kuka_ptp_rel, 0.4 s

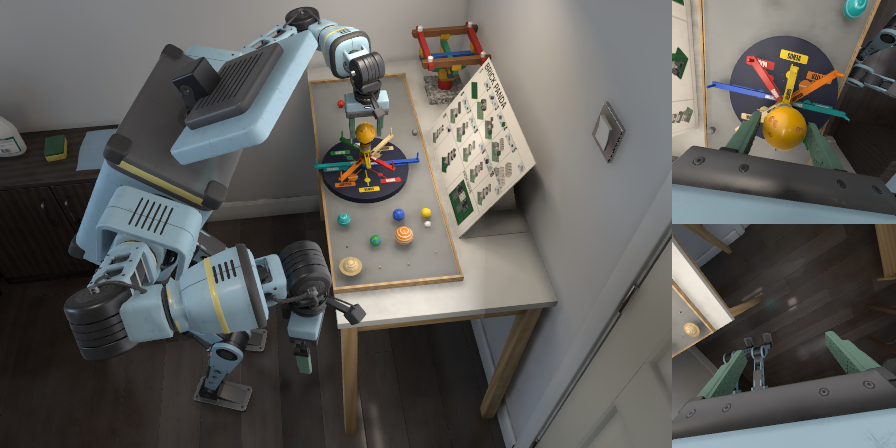R joints 12 124 32 102 123 -91 28, 445 -400 321, 0 0 -100, 0 -100 0, 110. L joints 116 68 -77 120 -86 98 -21, 435 326 161, 0 -1 -100, -96 -28 0, 62. Torso joints 354. Base. Camera 606 -919 1299, -13 62 -77, 98 18 -3

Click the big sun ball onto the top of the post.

R: PTP_REL {A1 -0.05, A2 0.04, A3 0.01, A4 -0.04, A5 0.01, A6 0.02, A7 -0.01}
L: PTP_REL {A1 3.23, A2 -0.93, A3 2.78, A4 -1.41, A5 3.73, A6 4.56, A7 0.24}
